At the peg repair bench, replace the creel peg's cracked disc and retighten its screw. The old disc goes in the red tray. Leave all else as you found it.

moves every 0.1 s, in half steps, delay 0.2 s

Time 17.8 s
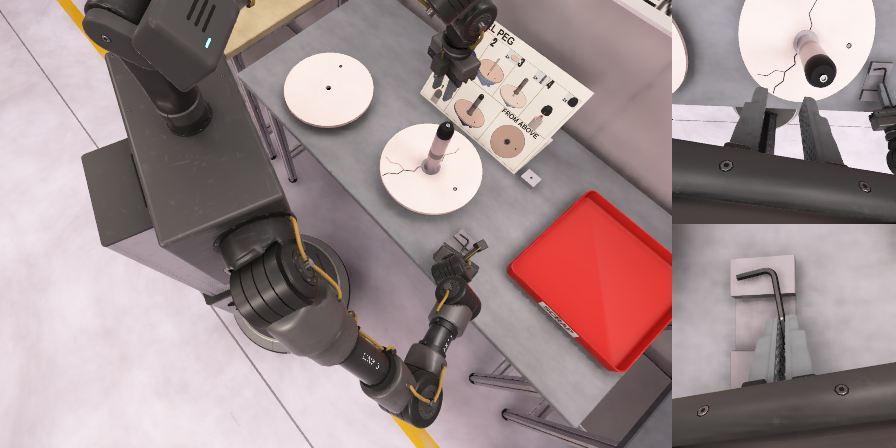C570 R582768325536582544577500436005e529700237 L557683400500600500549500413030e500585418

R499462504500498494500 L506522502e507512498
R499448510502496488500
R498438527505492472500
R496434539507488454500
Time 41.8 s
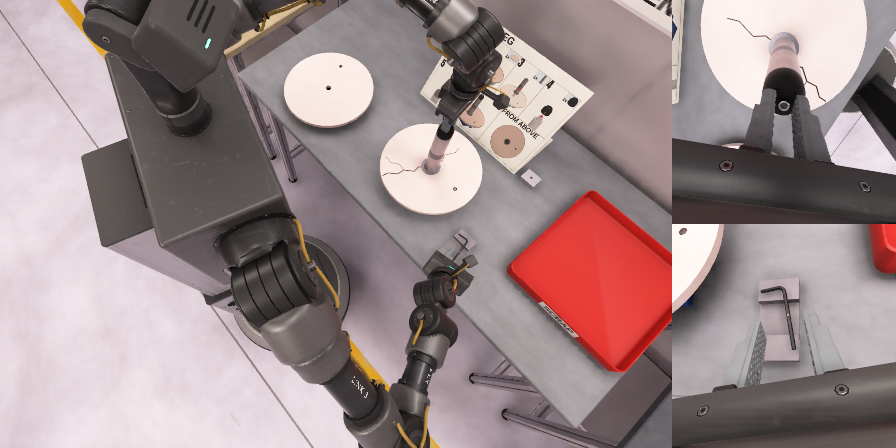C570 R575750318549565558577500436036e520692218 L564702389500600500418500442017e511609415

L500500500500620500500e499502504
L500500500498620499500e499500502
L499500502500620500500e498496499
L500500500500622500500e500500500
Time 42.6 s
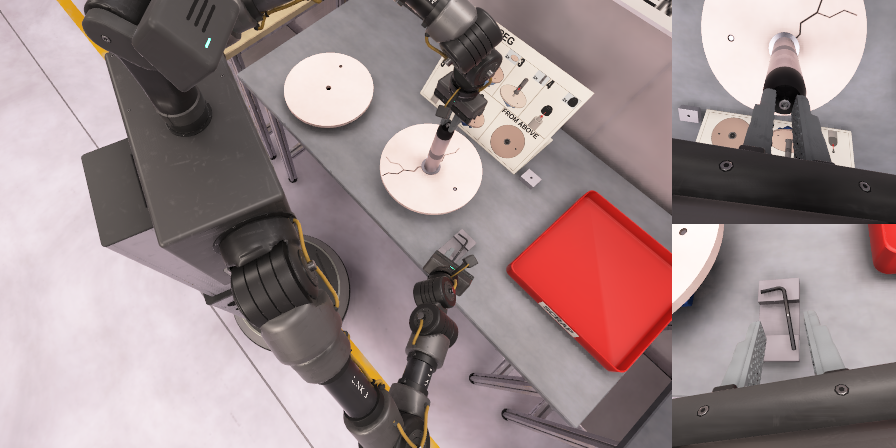C570 R575750318549565558577500436036e520692218 L564702390500600500457500591017e511608414

L500498500500620500500e497496501
L499500502500620500500e497496503
L498500499500622500500e499500502
L498500499500620500500e499500502
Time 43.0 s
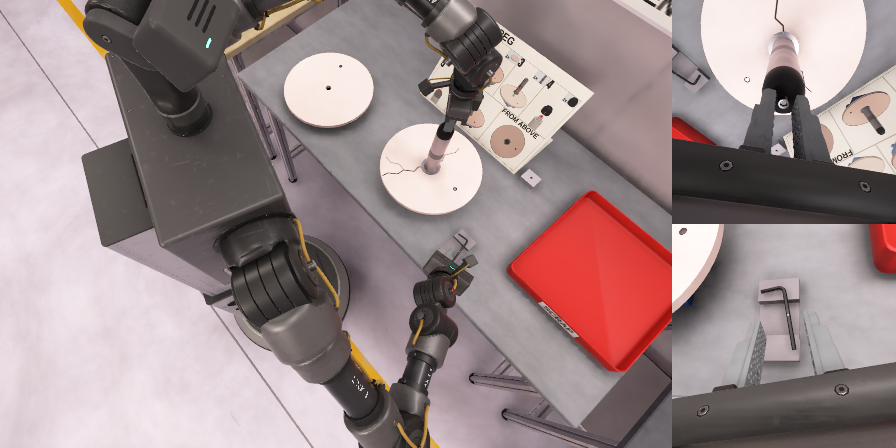C570 R575750318549565558577500436036e520692218 L564702390500600500543500590017e511607414

L500500500500620500500e499502502
L500500500500620500500e500500500
L500500500500620500500e500498500
L500500500500620500500e499494497
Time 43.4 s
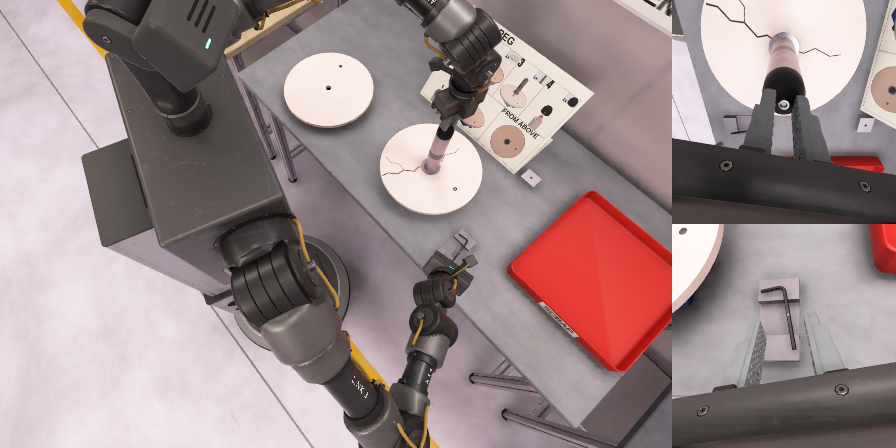C570 R575750318549565558577500436036e520692218 L564702390500600500597500525017e511608414

L500500500500622500500
L500498500500620500500
L500498500500616500500
L499500502500588500500
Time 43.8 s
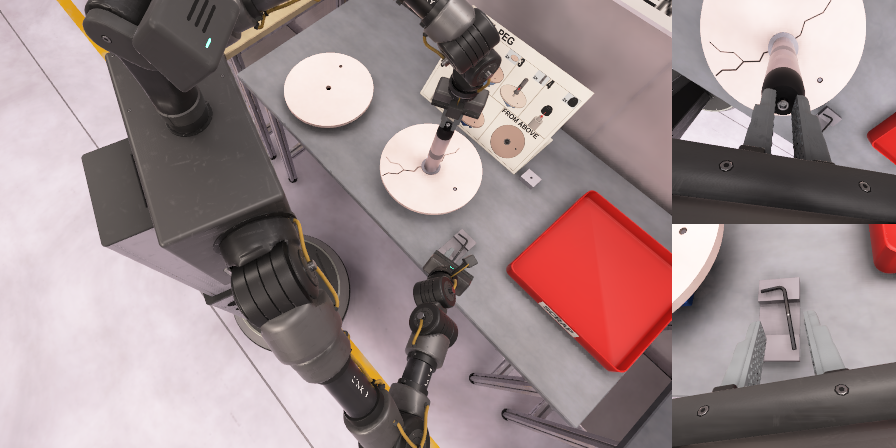C570 R575750318549565558577500436036e520692218 L564702389500600500581500441017e510605412

L499500502500552500483e496480480
L497500501499524502500
hold
hold
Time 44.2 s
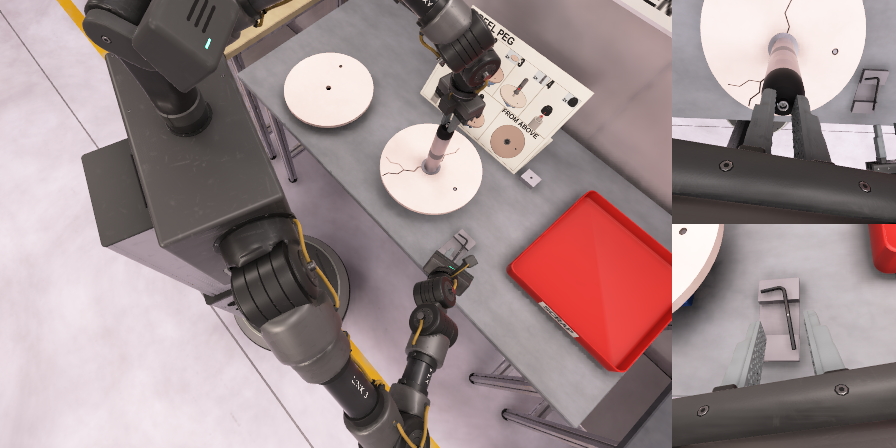C570 R575750318549565558577500436036e520692218 L564702390500600500547500412015e509601408

L500500500
hold
L500500500501492498500
L500500500500450500500
L500500500500406500500
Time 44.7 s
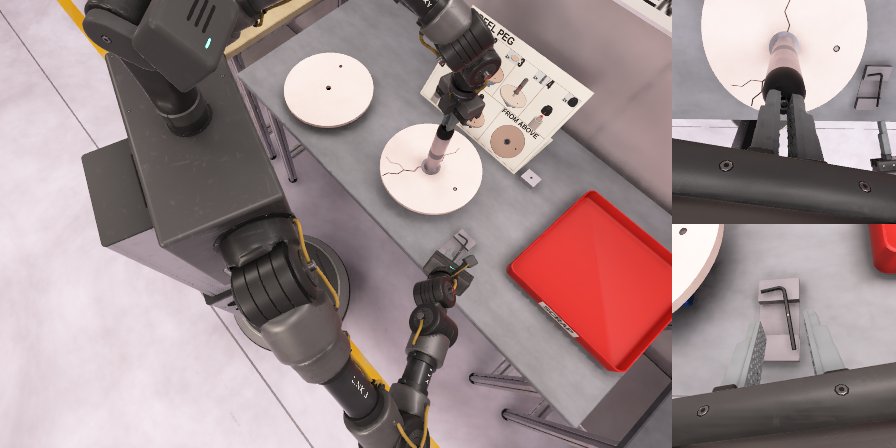C570 R575750318549565558577500436036e520692218 L564702390500600500547500412009e509601408

L500500500500382500500e508534528
L500500500500376500500
L500500500498376499500
L500500500498378499500
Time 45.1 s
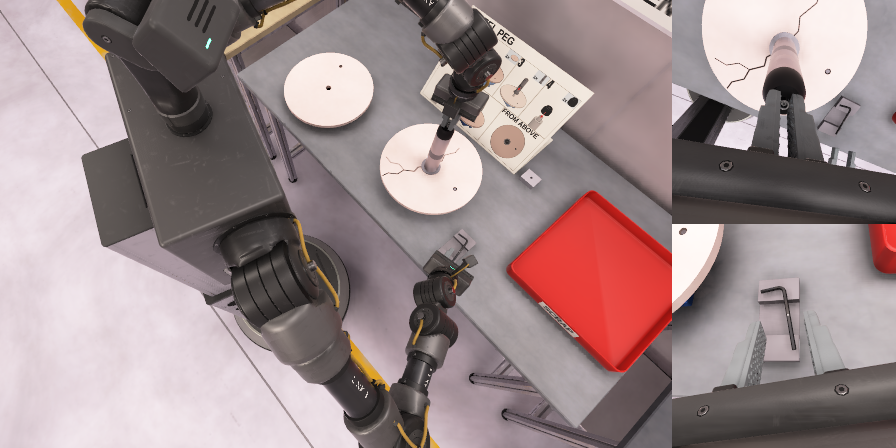C570 R575750318549565558577500436036e520692218 L564702390500600500592500461009e510606413

L500500500500378500500
L500500500500378500500
L500500500500376500500
L500500500500376500500e501518509
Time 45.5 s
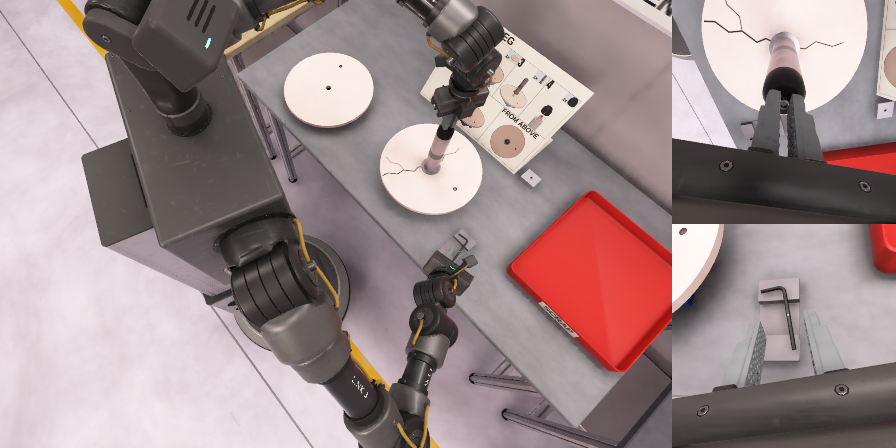C570 R575750318549565558577500436036e520692218 L564702390500600500588500547009e511613417

L500500500500376500500e503506499
L500500500500378500500e499500502
L500500500500376500500e499500502
L500500500500376500500e501500498
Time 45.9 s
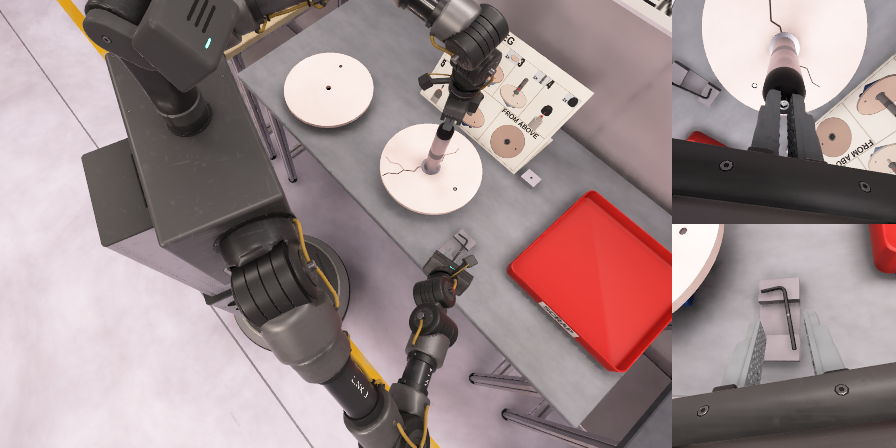C570 R575749318549565558577500436036e520692218 L564702390500600500518500598009e512615418

L500500500500376500500e501498498
L500500500500376500500e501498498
L500500500500378500500e500500500
L500500500500378500500e501500498
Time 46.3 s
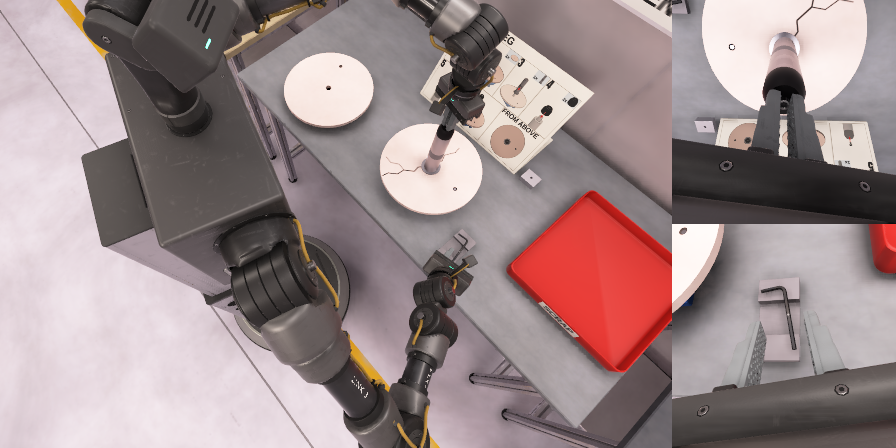C570 R575749318549565558577500436036e520692218 L564702390500600500434500575009e512615418

L500500500499378502500e501500496
L500500500499376502500e501502498
L500500500500376500500e501500498
L500500500500376500500e500500500
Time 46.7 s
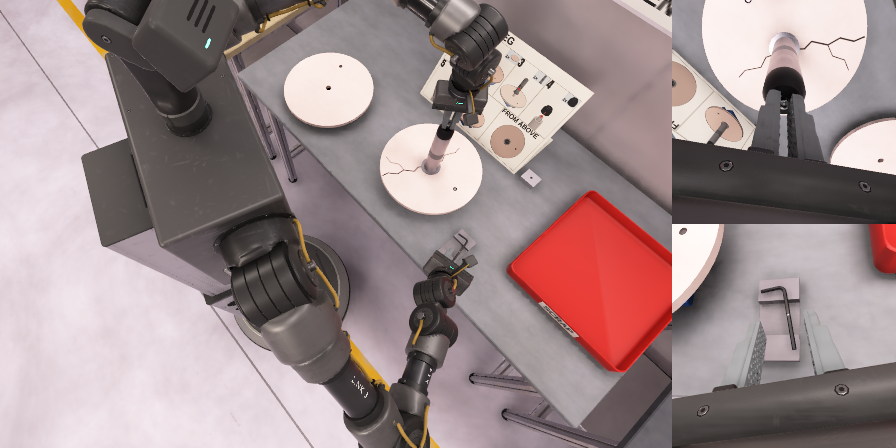C570 R575749318549565558577500436036e520692218 L564702390500600500400500496009e512615418

L500500500500376500500e500500500
L500500500500376500500e501500498
L500500500500376500500e500502500
L500500500500378500500e500500500
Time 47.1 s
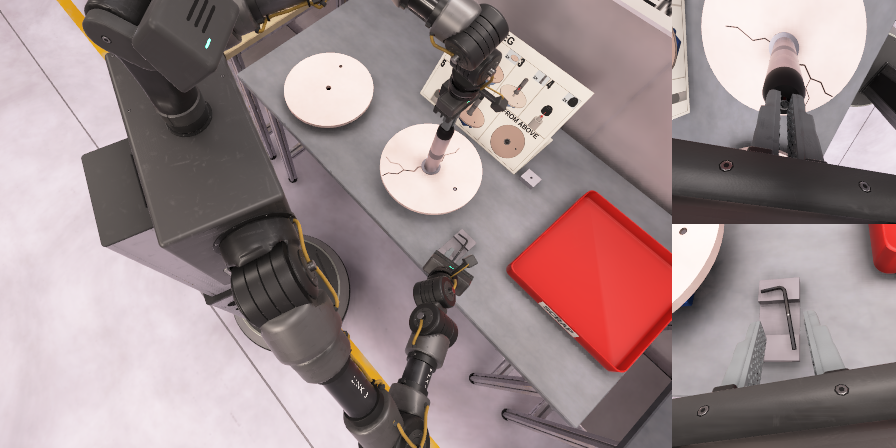C570 R575750318549565558577500436036e520692218 L564702390500600500441500419009e512615417

L500500500500378500500
L500500500500384500500
L500500500498426499500
L500500500498472499500
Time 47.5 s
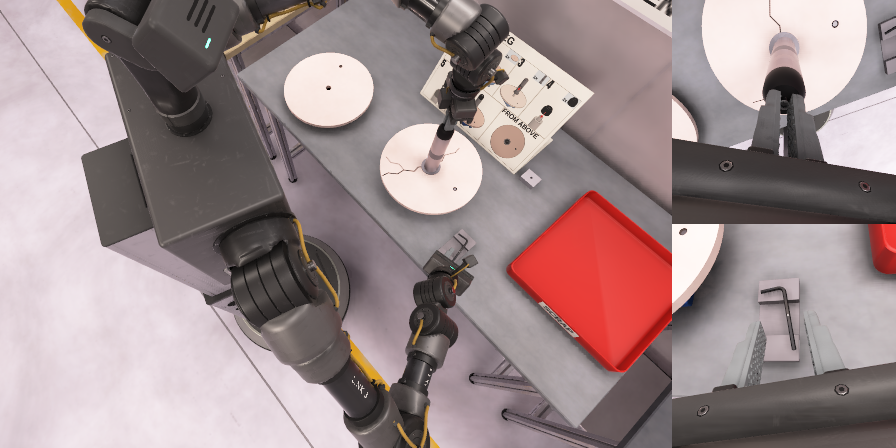C570 R575750318549565558577500436036e520692218 L564702390500600501526500403009e512617418

hold
hold
L500500500500500500515
L500500500500500500509
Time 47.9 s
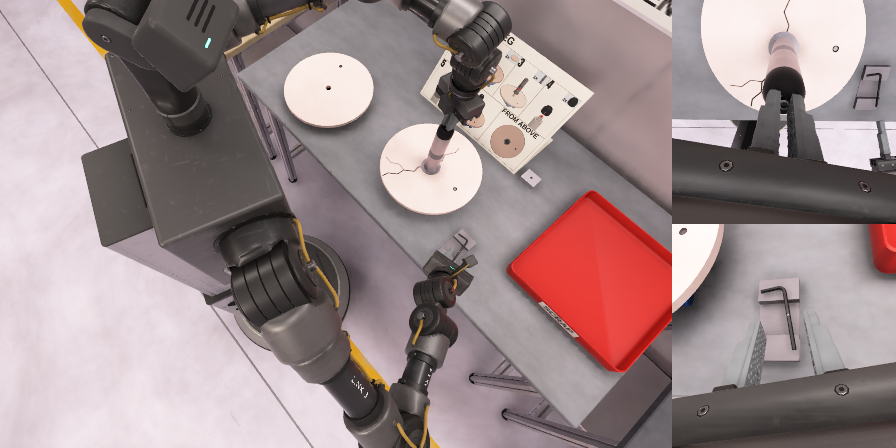C570 R575750318549565558577500436036e520692218 L564702390500600500547500412009e512618419

hold
hold
L500500500500508500500
L500500500500550500500e497482495
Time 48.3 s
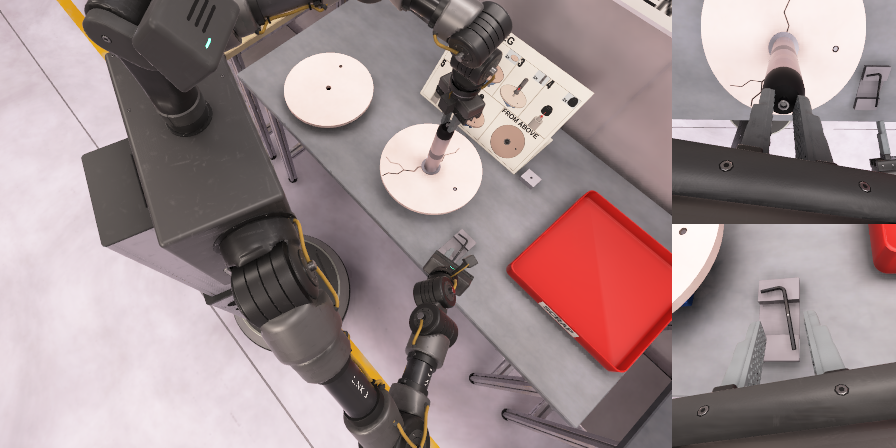C570 R575750318549565558577500436036e520692218 L564702390500600500547500412018e512618419

L500500500500594500500
L500498500500616500500
L500498500500618500500
L499498502500620500500e495470488
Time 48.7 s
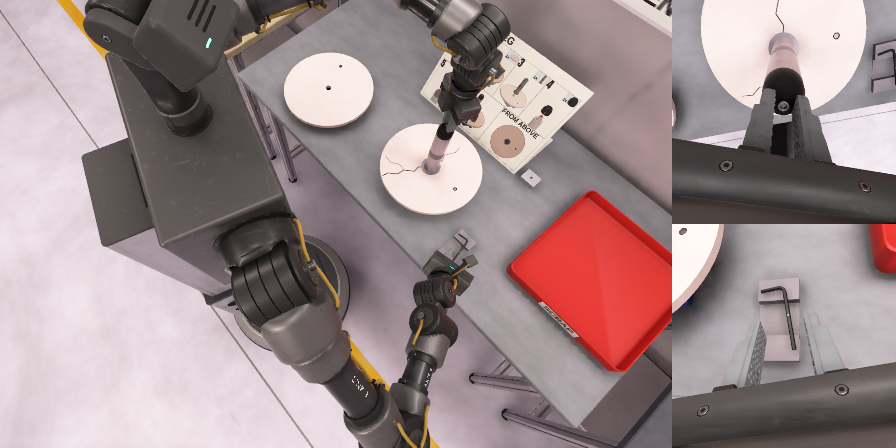C570 R575750318549565558577500436036e520692218 L564702390500600500503500400018e512614417

L497500501500620500500
L498500499500622500500
L500500500500622500500
L499500502498620499500e498492499
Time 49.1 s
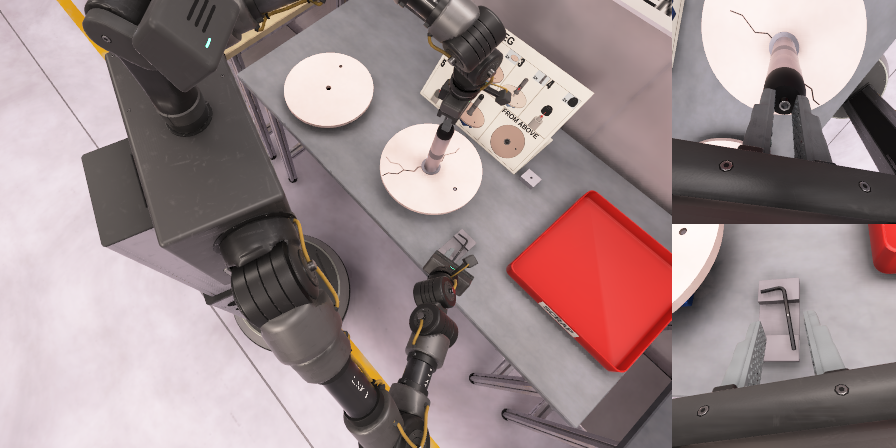C570 R575750318549565558577500436036e520692218 L564702390500600500426500433018e511609414

L500498500498620499500e501504504
L499500502500620500500e499502502
L499500502501620498500e501498498
L500500500501622498500e500498500
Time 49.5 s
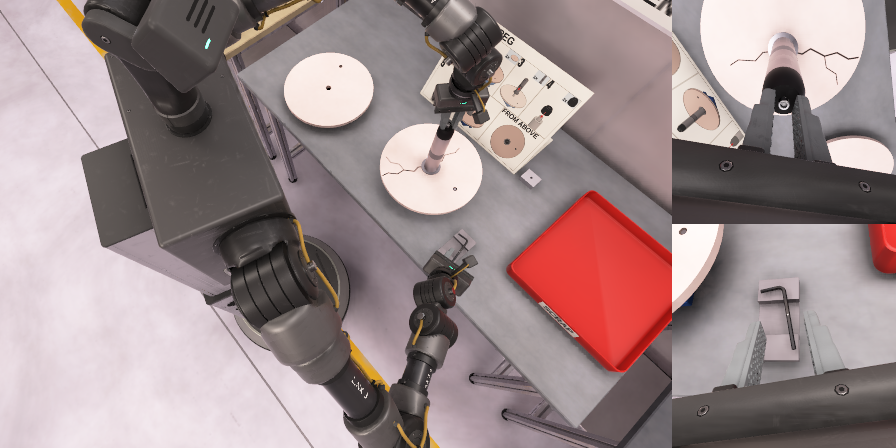C570 R575750318549565558577500436036e520692218 L564702389500600500401500514018e511608414

L501500498500622500500e500502500
L500500500500620500500e500502500
L500500500500620500500e499500502
L500500500500620500500e499500502
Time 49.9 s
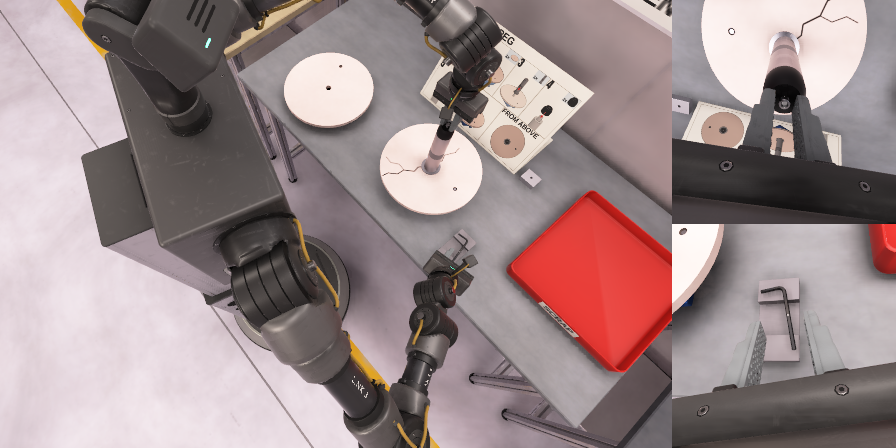C570 R575750318549565558577500436036e520692218 L564702390500600500448500586018e511608414

L498500499500622500500e500498500
L498500499500620500500e498496499
L500498500500620500500e500500500
L500500500500620500500e499502502
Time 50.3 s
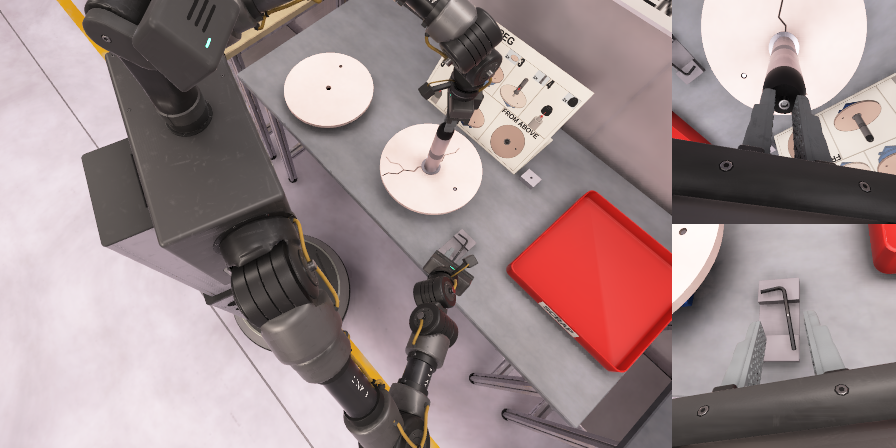C570 R575750318549565558577500436036e520692218 L564702390500600500533500594018e511607414

L499500502500620500500e501504503
L499500502500620500500
L500500500500620500500e499494497
L500498500500622500500e500500500
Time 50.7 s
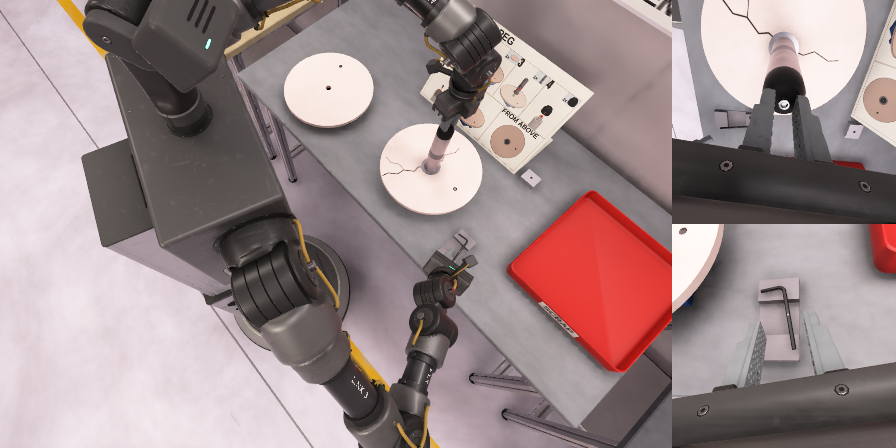C570 R575750318549565558577500436036e520692218 L564702389500600500593500535018e510607414

L500500500500622500500
L500500500500620500500
L500500500500616500500
L498498499500586500500
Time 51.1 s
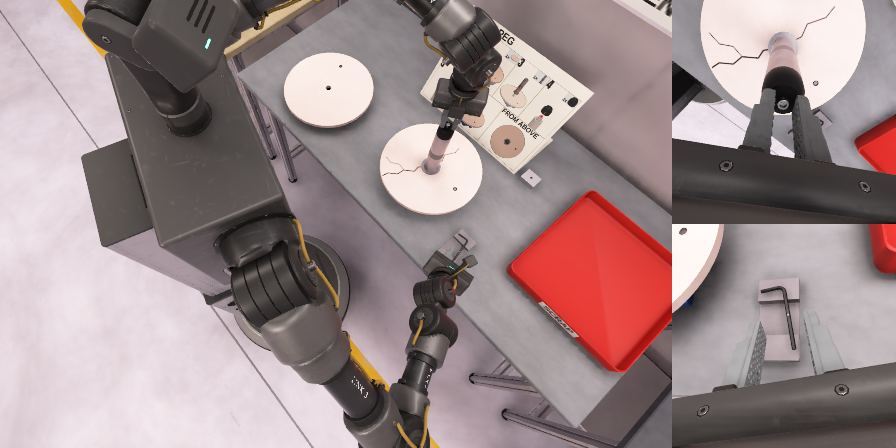C570 R575750318549565558577500436036e520692218 L564702390500600500587500450018e510605412

L498498499500554500483e495476477
L499500502499524502500
hold
L500500500500500500500
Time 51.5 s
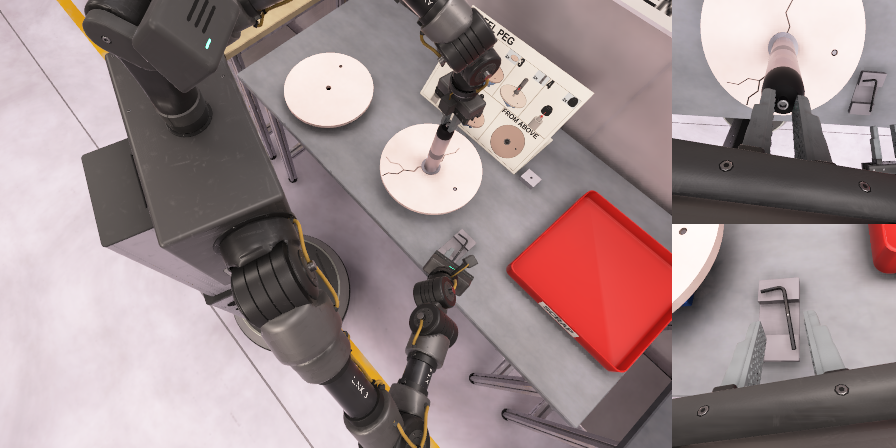C570 R575750318549565558577500436036e520692218 L564702389500600500547500412018e509600408

hold
hold
L500500500500492500500
L500500500500450500500
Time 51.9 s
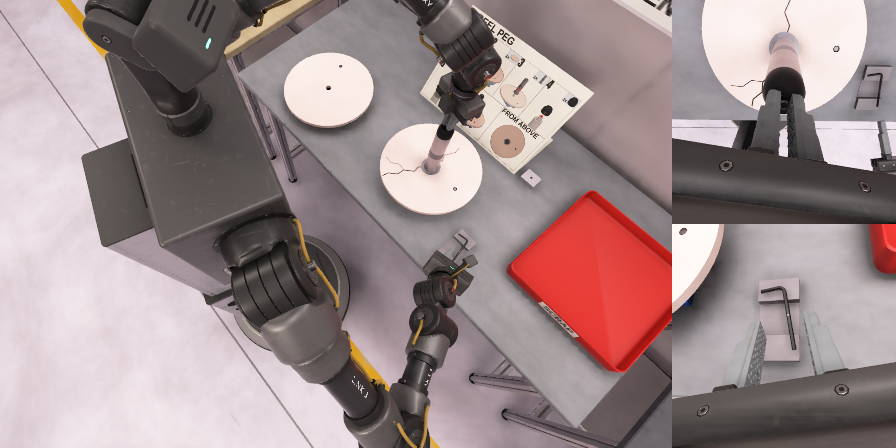C570 R575750318549565558577500436036e520692218 L564702390500600500546500411009e509600408

L500500500500404500500
L500500500498382499500e507532530
L500500500498378499500
L500500500500376500500
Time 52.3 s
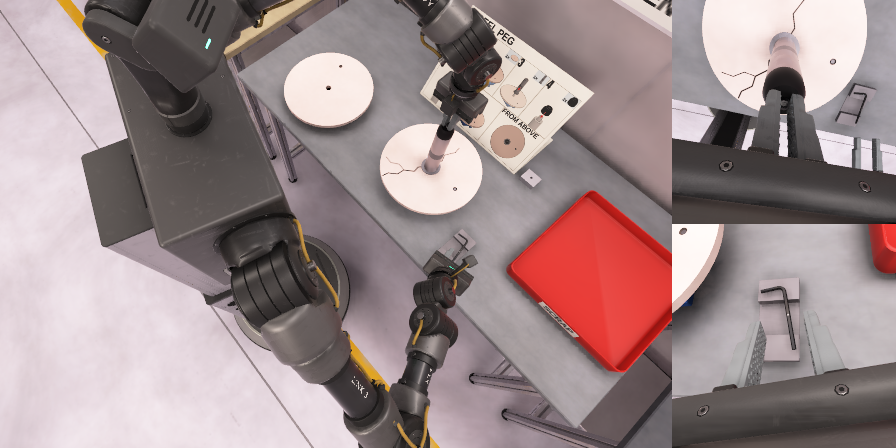C570 R575750318549565558577500436036e520692218 L564702390500600500581500441009e510604412

L500500500500376500500
L500500500500376500500
L500500500500376500500
L500500500500378500500
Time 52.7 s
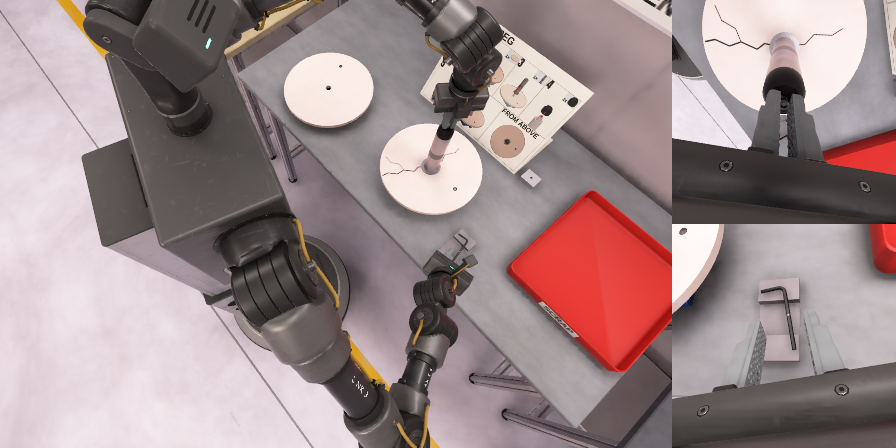C570 R575750318549565558577500436036e520692218 L564702390500600500596500527009e511611416

L500500500500376500500e504522508
L502500501500378500500e501506503
L502500501500378500500e500500500
L502500501500378500500e500500500
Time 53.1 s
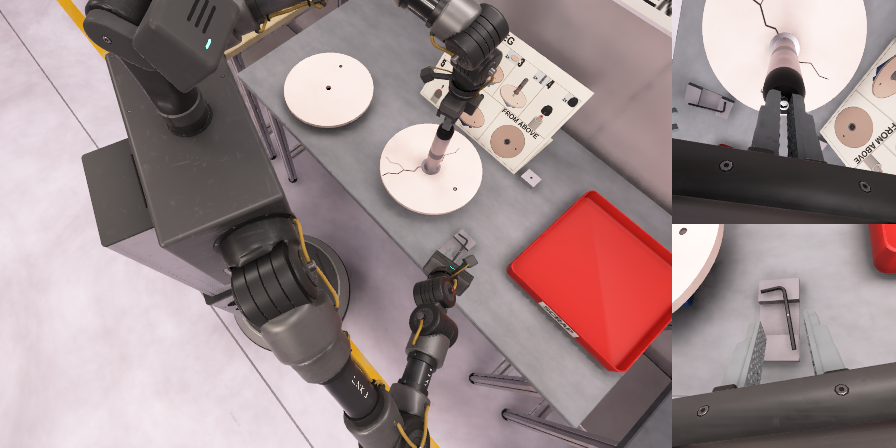C570 R575749318549565558577500436036e520692218 L564702390500600500539500592009e512615417

L502500501500378500500e500500500
L502500501502376501500e499496497
L502500501502376501500e501502498
L502500501502378501500e500502500
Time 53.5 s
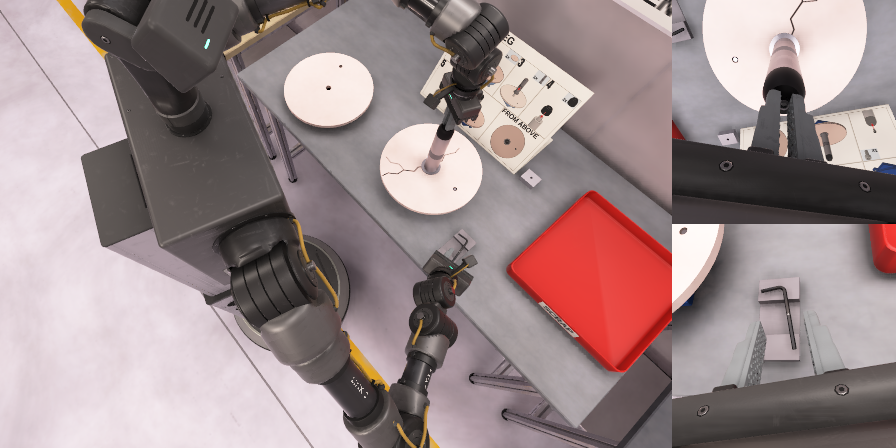C570 R575750318549565558577500436036e520692218 L564702389500600499452500588009e512615417

L502500501500376500500e500498500
L502500501500378500500e498494499
L502500501500376500500e498494499
L500500500502376501500e500502500
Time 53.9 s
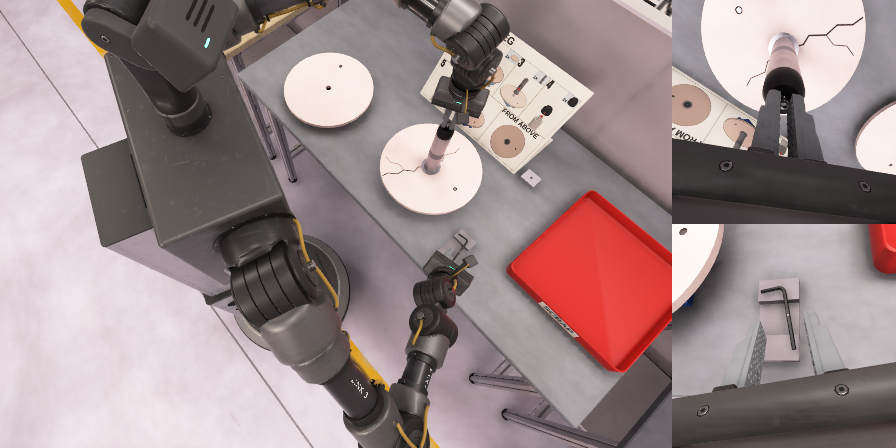C570 R575749318549565558577500436036e520692218 L564702389500600500402500518009e512615417

L500500500502376501500e500504500
L499500502500378500500e500500500
L500500500500376500500e501500498
L500500500500378500500e499500502
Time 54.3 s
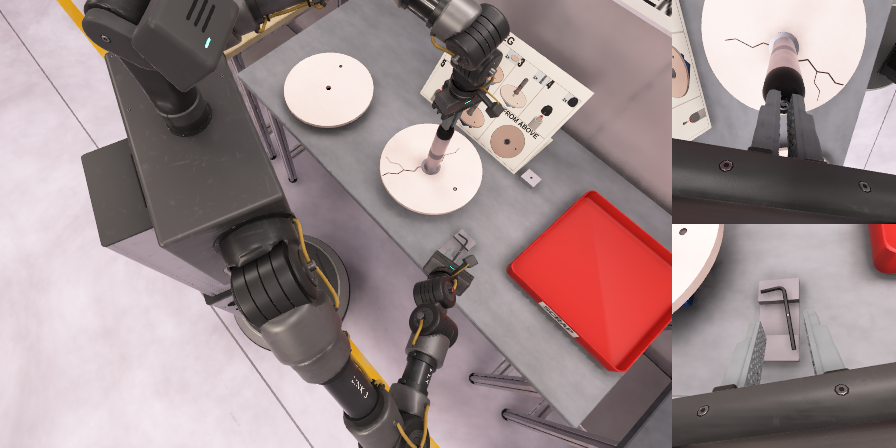C570 R575750318549565558577500436036e520692218 L564702389500600500425500434009e512615417

L500500500500378500500e499500502
L500500500500376500500
L500500500500384500500
L500500500500428500500
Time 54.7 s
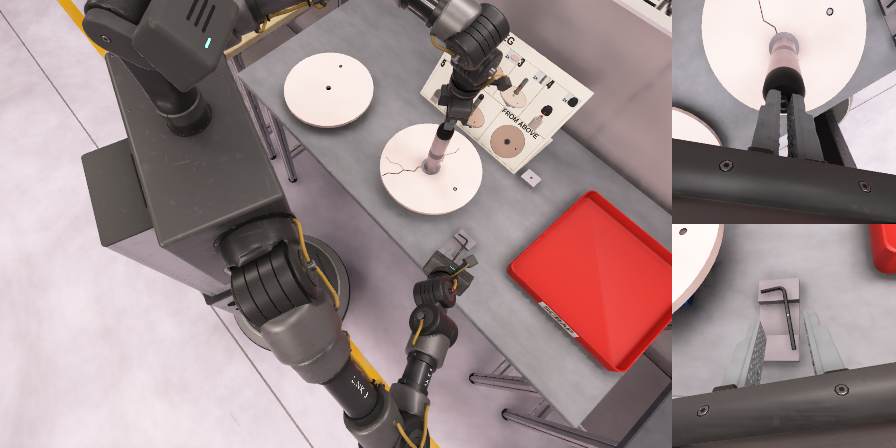C570 R575750318549565558577500436036e520692218 L564702390500600500505500400009e512616417

L500500500498472499500
hold
L500500500500500500500
hold
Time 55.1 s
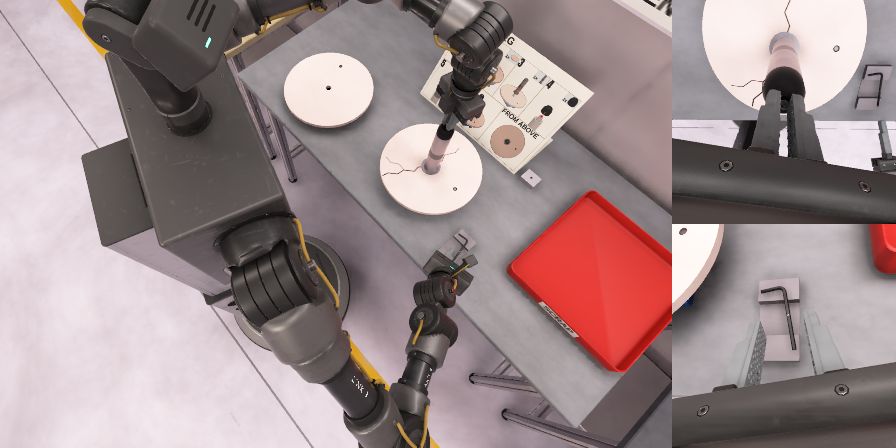C570 R575750318549565558577500436036e520692218 L564702390500600500547500412009e512618419

hold
L500500500500500500514
L500500500500500500509
hold
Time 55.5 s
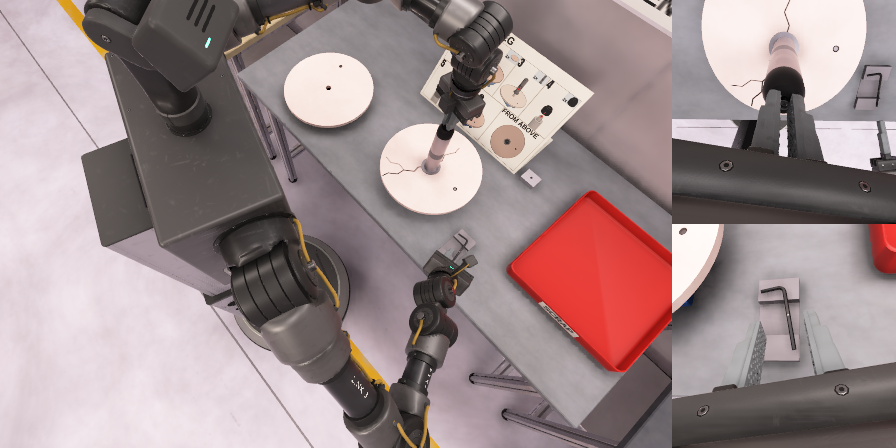C570 R575750318549565558577500436036e520692218 L564702390500600500547500412009e512618418

hold
hold
hold
L500500500500508500500
L500500500500548500500e497482497
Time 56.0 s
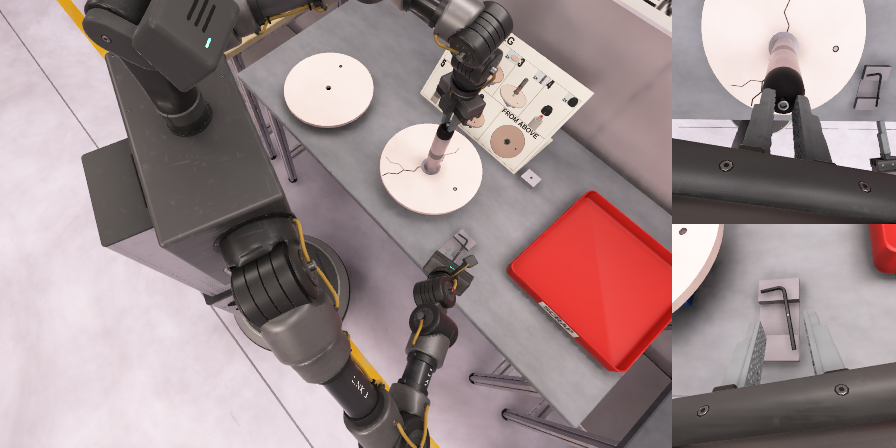C570 R575750318549565558577500436036e520692218 L564702390500600500547500412018e512618418

L500500500500592500500
L497498501500616500500
L498500499500620500500
L500498500500622500500e493468489
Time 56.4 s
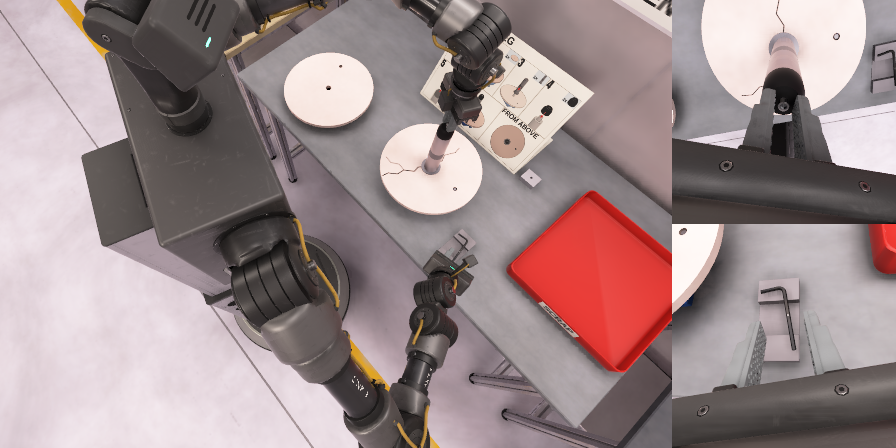C570 R575750318549565558577500436036e520692218 L564702390500600500504500400018e512614417

L500500500500622500500
L499498502500620500500
L498500499498618499500
L499500502500618500500e498494499
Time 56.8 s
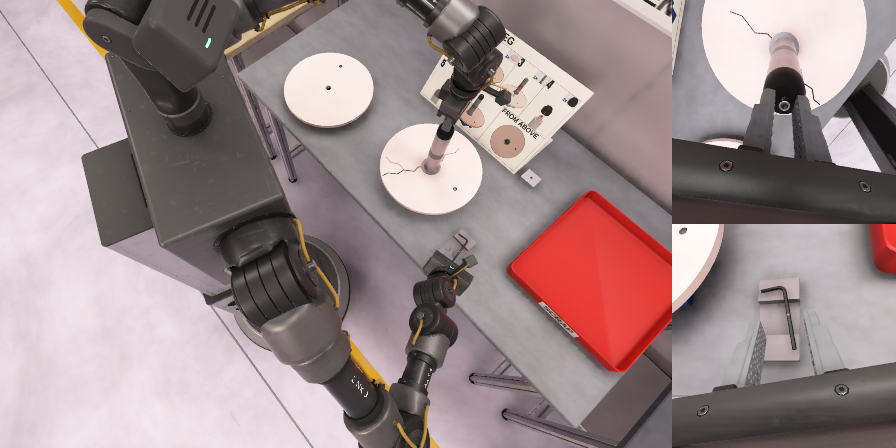C570 R575750318549565558577500436036e520692218 L564702389500600500425500434018e511609414

L499500502500622500500e500500500
L500500500500620500500e500500500
L500500500500620500500e498496499
L501500498500620500500e497498501
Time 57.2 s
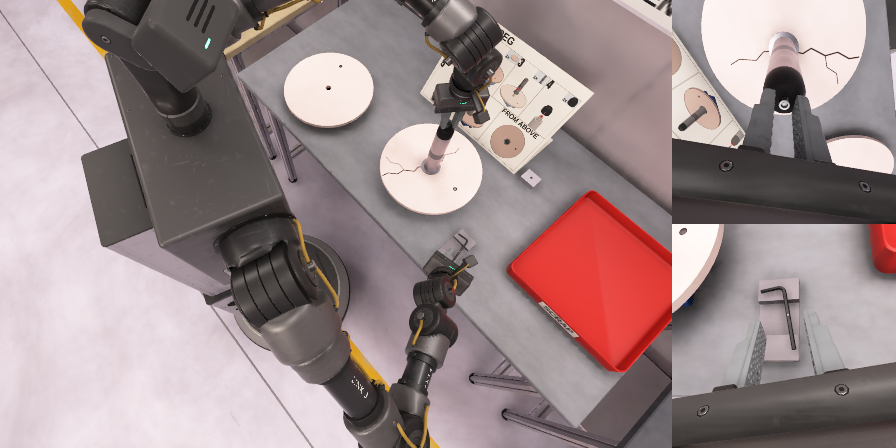C570 R575750318549565558577500436036e520692218 L564702390500600500401500515018e511607414

L500500500500622500500e499502502
L500500500500620500500e499502504
L500500500498622499500e499500502
L500500500498620499500e499498502
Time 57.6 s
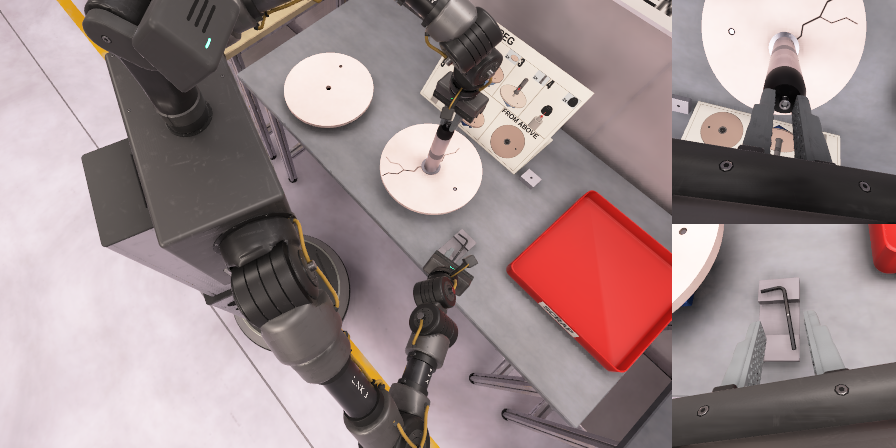C570 R575750318549565558577500436036e520692218 L564702390500600500448500586018e511607414

L499498502500620500500e499500502
L499498502501620498500e500498500
L500500500500622500500e500502500
L500500500500622500500e500500500
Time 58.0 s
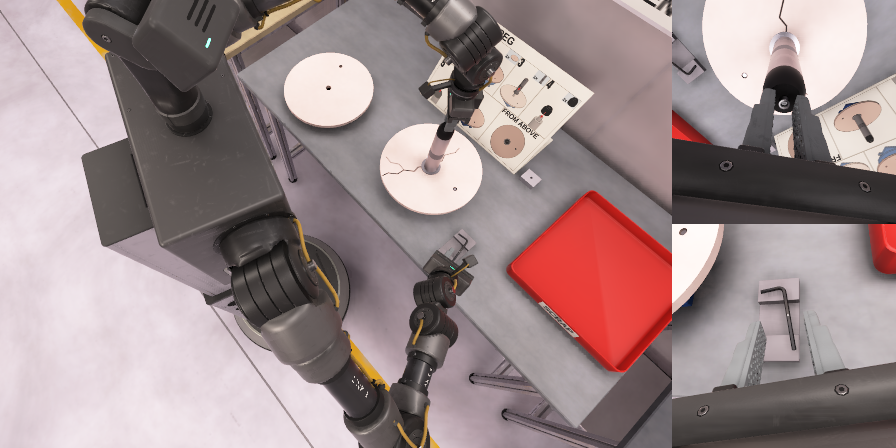C570 R575750318549565558577500436036e520692218 L564702390500600500532500595018e510607414

L498500499500622500500e500498500
L498500499500620500500e501500498
L500500500500620500500e500502500
L500500500500620500500e498498499
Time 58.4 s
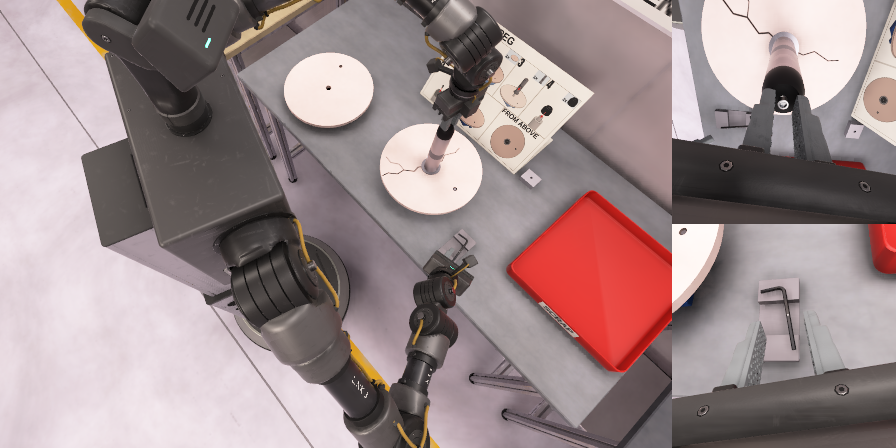C570 R575750318549565558577500436036e520692218 L564702390500600500594500535018e510607414

L500500500500620500500
L500500500500622500500
L500498500500616500500
L498498499500588500500
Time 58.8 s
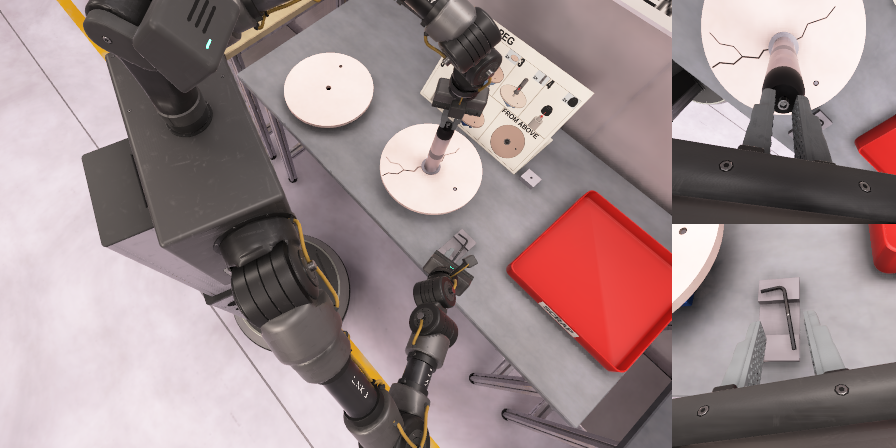C570 R575750318549565558577500436036e520692218 L564702390500600500587500451018e510605412

L500498500500552500483e494476479
L499500502500524500500
hold
hold
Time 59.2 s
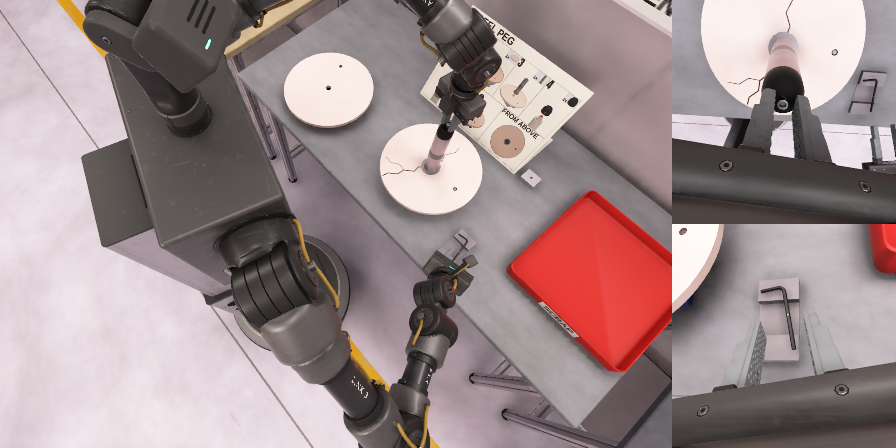C570 R575749318549565558577500436036e520692218 L564702389500600500548500412017e509600408

L500500500500492500500
L500500500500452500500
L500500500498408499500
L500500500498384499500
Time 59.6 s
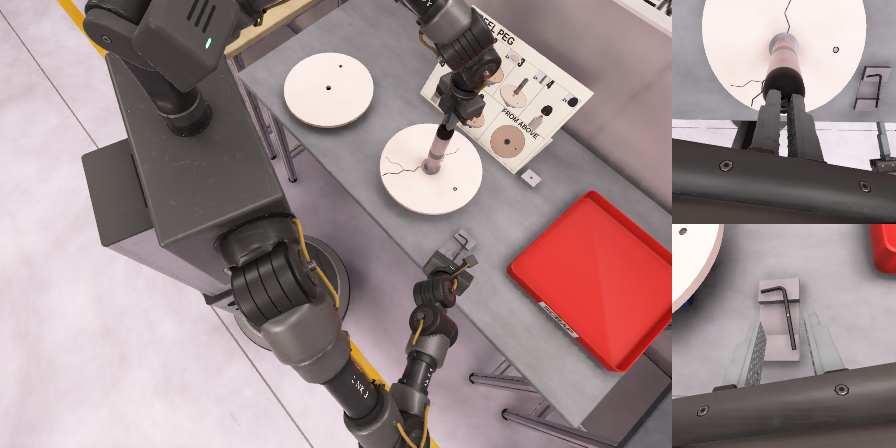C570 R575750318549565558577500436036e520692218 L564702390500600500551500414009e509601409

L500500500498380499500e508534528
L500500500500380500500
L501500498500380500500
L501500498500380500500
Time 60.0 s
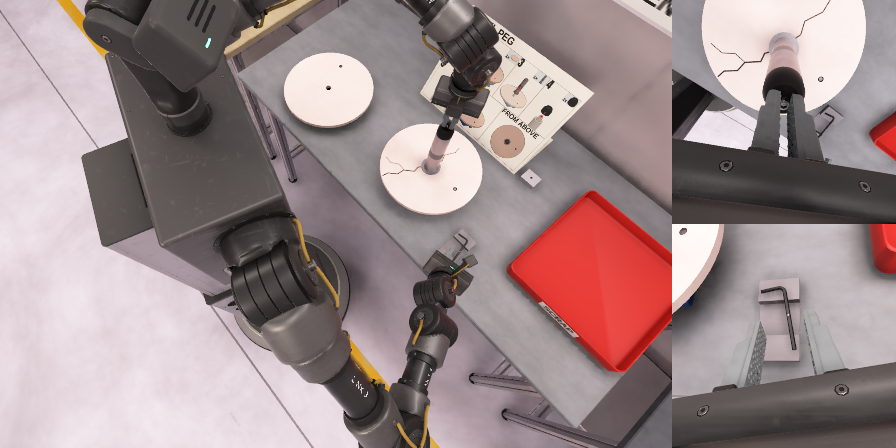C570 R575750318549565558577500436036e520692218 L564701390500600500598500479009e510607414

L501500498498382499500
L501500498498380499500
L501500498500380500500
L502500501500380500500e501508503
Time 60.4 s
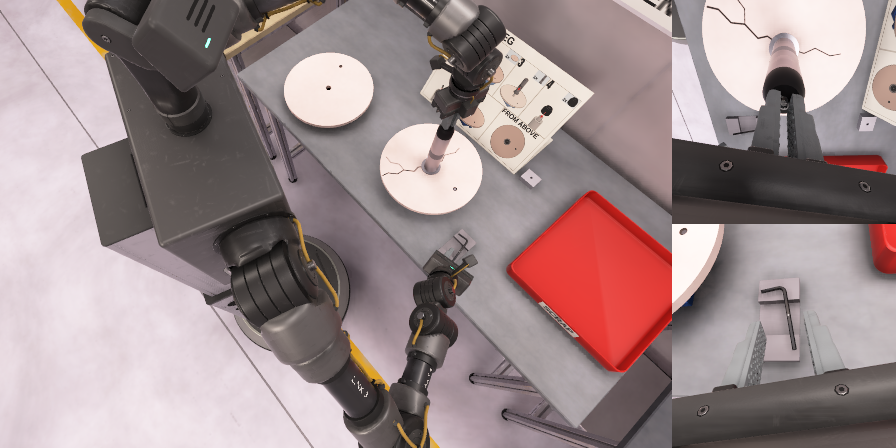C570 R575750318549565558577500436036e520692218 L564701390500600500579500561009e511613417

L502500501500380500500e499500502
L502500501501382498500e499498502
L502500501500380500500e500500500
L502500501500382500500e500502500
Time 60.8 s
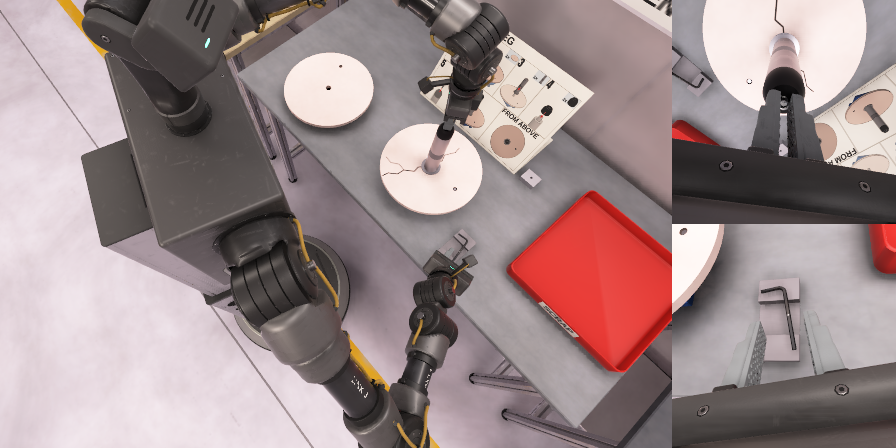C570 R575749318549565558577500436036e520692218 L564701390500600500503500600009e512614418

L502500501500380500500e499500502
L502500501500382500500e500498500
L502500501502380501500e499496497
L502500501502380501500e501502496
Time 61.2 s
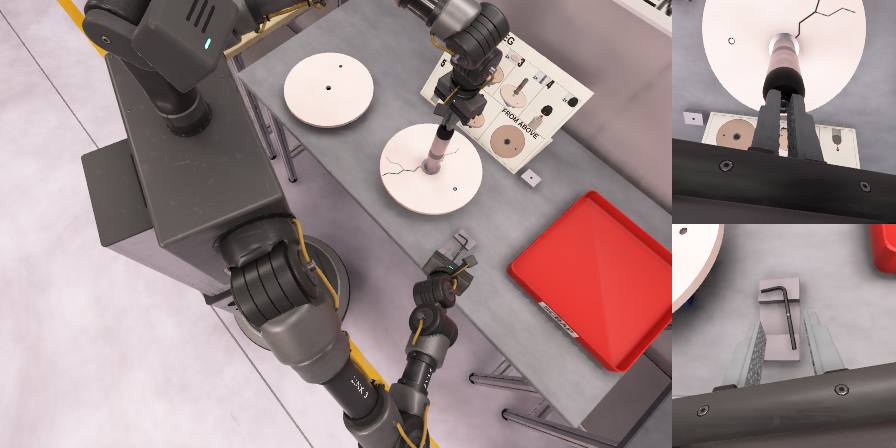C570 R575749318549565558577500436036e520692218 L564701389500600499426500567009e512615418

L501500503500382500500e499500502
L501500503500380500500e500498500
L499500502500380500500e501496498
L499500502500380500500e500498500
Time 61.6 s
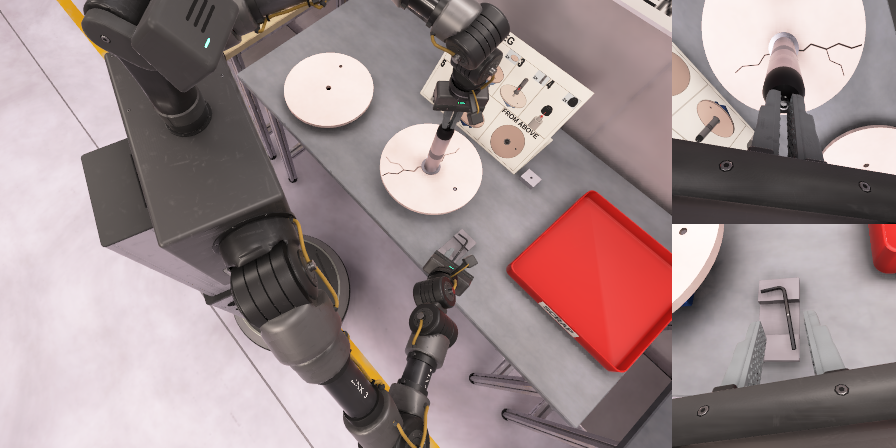C570 R575750318549565558577500436036e520692218 L564701389500600500401500487009e512614418

L499500502500382500500e500502500
L499500502500382500500e500500500
L499500502500380500500e500500500
L500500500500378500500e503506499
